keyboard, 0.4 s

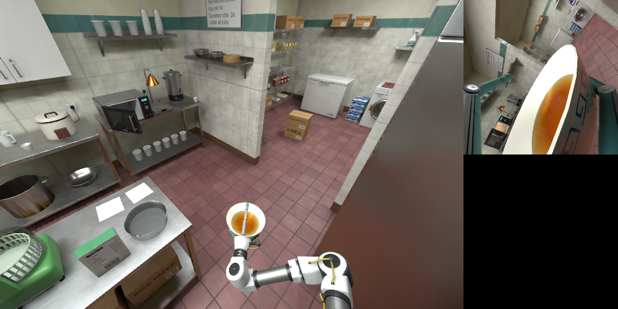R 78 823 576, 19 4 98, -1 100 -4, 140, tips 0 -76 199, 65 38 199, -66 39 199. Base. Head 0 36. Camera 984, 0 59 81, 100 0 0

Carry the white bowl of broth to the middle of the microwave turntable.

> x15 middle 1 -1 1 B 16 -9 0.5
